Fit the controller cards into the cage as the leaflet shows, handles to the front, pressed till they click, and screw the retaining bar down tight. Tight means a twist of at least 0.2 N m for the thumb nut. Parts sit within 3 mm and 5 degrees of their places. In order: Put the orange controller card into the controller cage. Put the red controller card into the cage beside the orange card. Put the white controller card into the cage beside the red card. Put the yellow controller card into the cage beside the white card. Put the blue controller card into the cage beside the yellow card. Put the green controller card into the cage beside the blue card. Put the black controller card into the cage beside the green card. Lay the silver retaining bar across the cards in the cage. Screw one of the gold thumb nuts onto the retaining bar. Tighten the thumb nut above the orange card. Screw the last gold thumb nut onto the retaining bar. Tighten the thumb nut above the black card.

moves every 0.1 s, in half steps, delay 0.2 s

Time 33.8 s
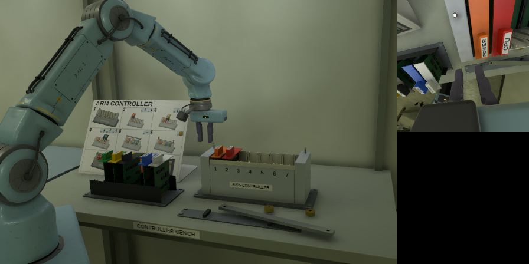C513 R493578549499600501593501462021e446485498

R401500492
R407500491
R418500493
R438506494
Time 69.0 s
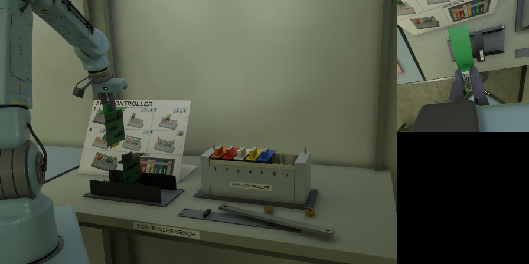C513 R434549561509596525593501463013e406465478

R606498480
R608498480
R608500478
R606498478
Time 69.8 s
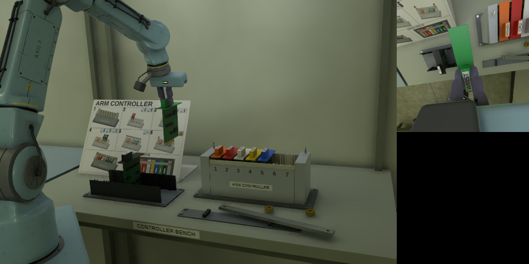C513 R481548552509597525593501463013e425469484

R606498478
R604496479
R606496480e562534520
R606498480
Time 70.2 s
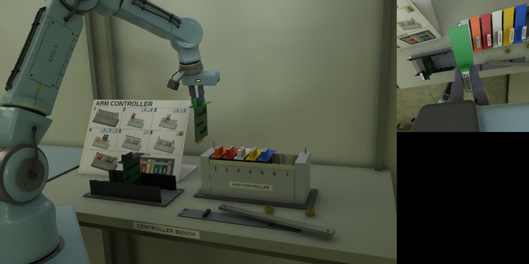C513 R504548548509597525593501463013e439475488

R606498480
R608498478
R608498478
R604500481
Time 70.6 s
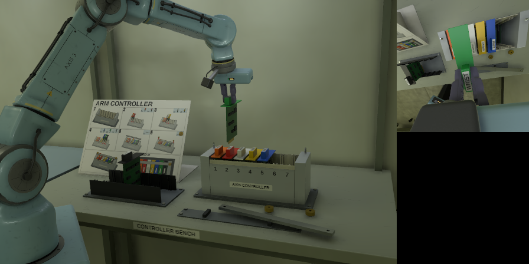C513 R527547543509597525593501463013e455485491

R600502481
R579522485
R555544491
R528546495
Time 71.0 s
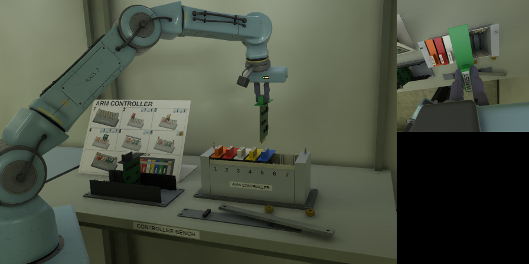C513 R550548539509597525593501463013e473500490

R510534498500502498500
R500516500
hold
hold
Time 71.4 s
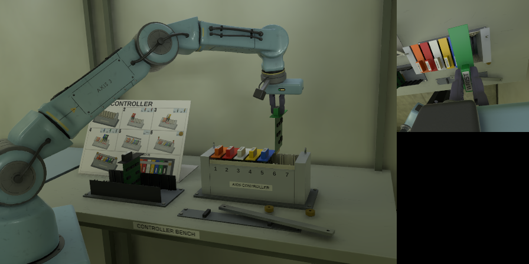C513 R555557538509596525593501462013e476504490

hold
R500510498
R500520498
R500528500
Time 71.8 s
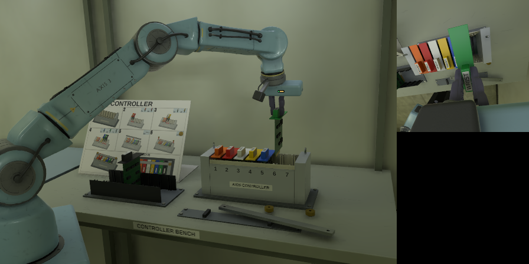C513 R555558538510596525593500462013e476504490

R498534500
R500548500
R500558500
R500574500e506520513
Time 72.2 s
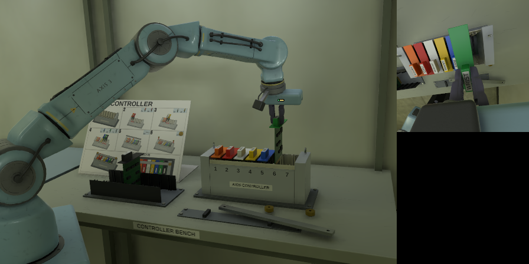C513 R555566538510596525593500462013e476505491

R500578500e509526515
R500574500e510524511
R500558500e509518507
R500548500e509518507
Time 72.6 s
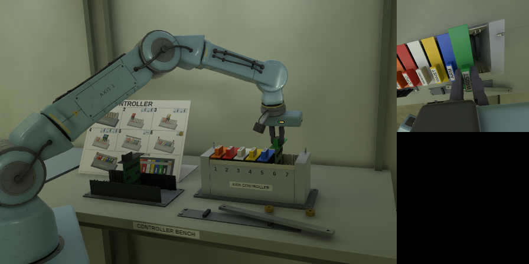C513 R555582538510596525593500462013e477509493

R500540500e507516507
R500532500
R500530500
R502526500
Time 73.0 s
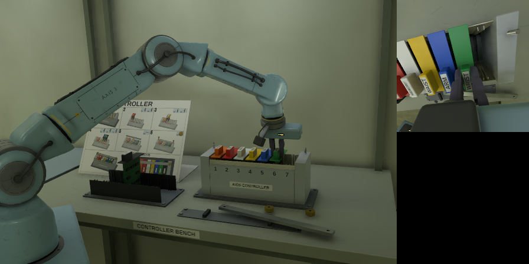C513 R555588538510596525593500462013e479511494

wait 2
R500518500
R500510500
R502502500
R502496500
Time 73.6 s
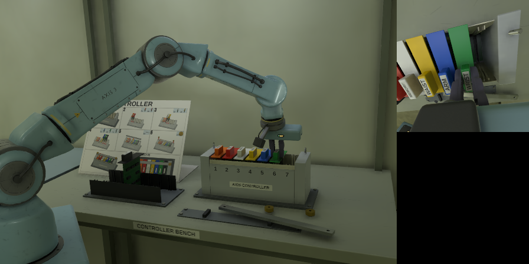C513 R555588538510596525593500462013e478511494

hold
R500494500
hold
hold
R500496498500500500510
